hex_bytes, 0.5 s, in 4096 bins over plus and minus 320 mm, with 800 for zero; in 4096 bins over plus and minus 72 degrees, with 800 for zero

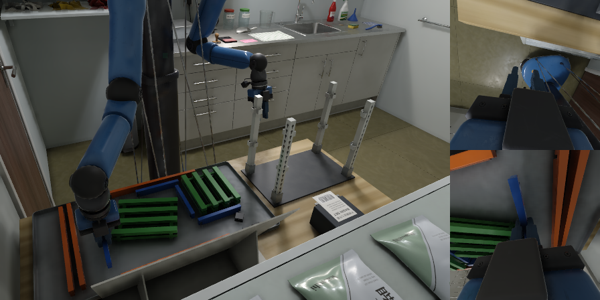R -291 682 560, -5 99 11, -90 0 -44, 11. L 188 615 1184, 16 97 -20, -86 4 -50, 29. Base. Camera 730, 3 56 83, 100 -5 0

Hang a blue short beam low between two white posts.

7ED6026817E57C8508FED800800800800800800AFE800800800
